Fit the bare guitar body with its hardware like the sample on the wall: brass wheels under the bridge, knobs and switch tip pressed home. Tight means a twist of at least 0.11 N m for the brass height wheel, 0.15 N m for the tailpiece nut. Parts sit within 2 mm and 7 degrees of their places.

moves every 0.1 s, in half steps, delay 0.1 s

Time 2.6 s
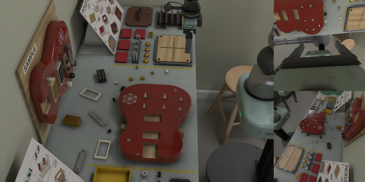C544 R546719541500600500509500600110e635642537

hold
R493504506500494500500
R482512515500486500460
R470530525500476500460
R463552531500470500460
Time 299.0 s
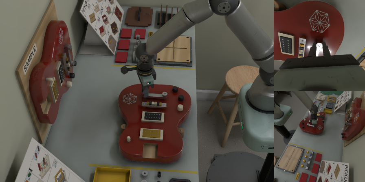C544 R504782533500600500494500600020e571663524

R500498500500600500500
R500498500500602500500
R500498500500602500500
R500498500501602498500
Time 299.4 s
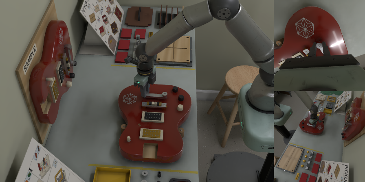C544 R504782533500600500566500575020e570664517

R500498500501602498500
R500498500502600501500
R500498500502600501500
R500498500500600500500
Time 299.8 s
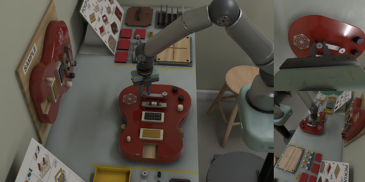C544 R504782533500600500600500506020e569665510

R500498500500602500500
R500498500500602500500
R500498500500600500500
R500498500501600498500
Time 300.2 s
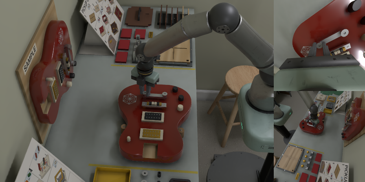C544 R504782533500600500575500434020e568667502

R500498500501602498500
R500498500502604501500
R500498500502598501500
R500498500500560500500
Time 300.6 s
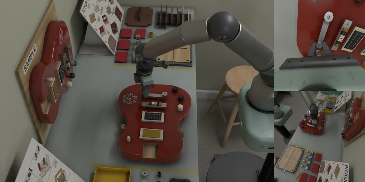C544 R504782533500600500508500400022e566671495

R500498500500522500500
hold
hold
hold
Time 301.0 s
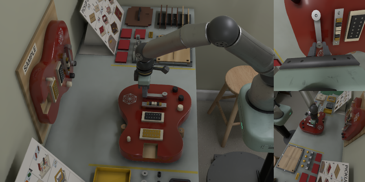C544 R504782533500600500490500401022e566671494

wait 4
R503498499500498500510
R503498499500498500507
hold
hold
hold
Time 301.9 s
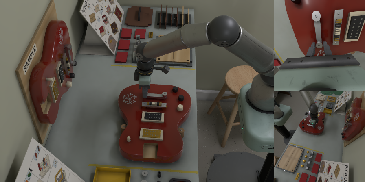C544 R504782533500600500491500400029e567671494

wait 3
R497502501
hold
R500500500
hold
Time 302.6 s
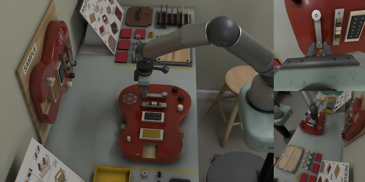C544 R504782533500600500491500400029e566671494

hold
R500476500
R501448498
R501430492e534474489
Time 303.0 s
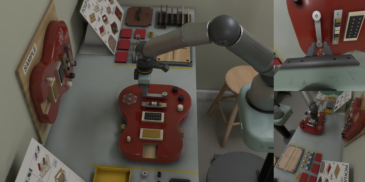C544 R504776533500600500491500400029e569669494

R504422484500500500540
R508414473500500500540
R510414467501500498540
R509426469501500498540
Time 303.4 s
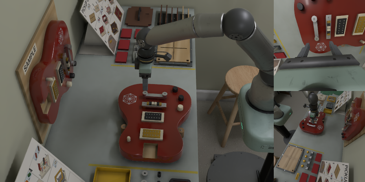C544 R505758528500600500491500400086e579662491

R506442477500500500524
R504468489
R499492496
R498500499
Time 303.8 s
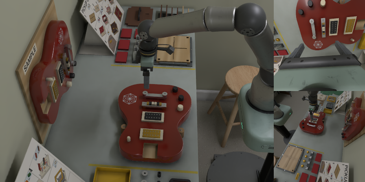C544 R506750525500600500491500400110e584659491

R500500500
hold
hold
hold
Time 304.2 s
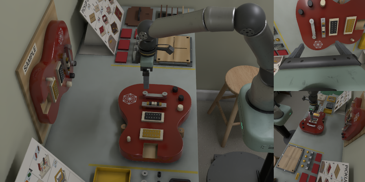C544 R506750525500600500491500400110e584659491

hold
hold
hold
hold
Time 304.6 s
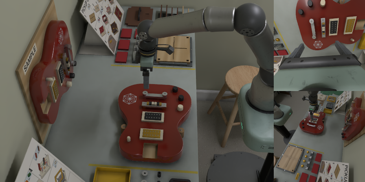C544 R506750525500600500491500400110e584659491

done
